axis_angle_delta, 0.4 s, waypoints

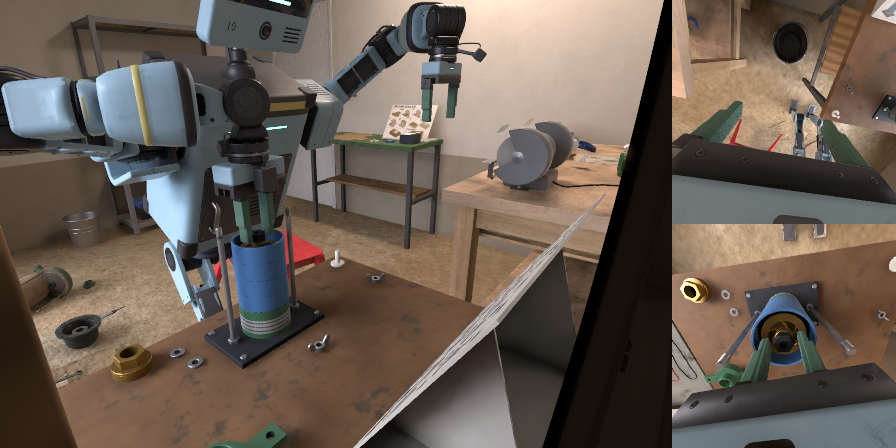R 425 -213 195, 1 1 -100, -11 99 0, 37. L 455 335 349, 0 0 -100, 0 -100 0, 110. Base. Camera 935 -555 422, -65 68 -34, 73 68 -2

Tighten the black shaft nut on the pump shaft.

right position: 0.0 0.0 -0.1; rotation: 0.00 -0.01 1.00 16.2; gripper: 1.3
left position: 0.0 0.0 0.0
base: 0.0 0.0 0.0
